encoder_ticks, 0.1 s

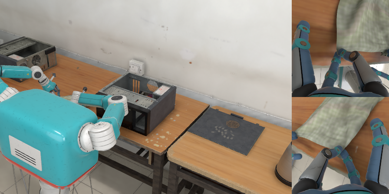R joints 92 -2 -84 73 40 -53 -124, 466 244 42, 53 51 -68, -32 -62 -72, 0, tips 0 -3 124, 75 0 122, 0 8 125, -75 0 122. L joints 34 94 -41 113 -87 46 -6, 461 410 48, 40 -28 -87, 72 -50 49, 0, tips 0 4 124, 77 0 122, 0 -5 128, -75 0 122. Torso joints 324. Camera -761 -968 1137, 73 44 -52, 53 -85 3
3091,2022,1089,2878,2499,1442,637,0,0,-3,124,75,0,122,0,8,125,-75,0,122,2436,3119,1580,3335,1062,2577,1976,0,0,4,124,77,0,122,0,-5,128,-75,0,122,324

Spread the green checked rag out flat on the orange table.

3081,2019,1112,2864,2583,1445,610,0,0,7,119,76,0,122,0,-9,115,-75,0,122,2425,3128,1572,3352,1053,2582,1988,0,0,-8,118,76,0,122,0,17,116,-75,0,122,324
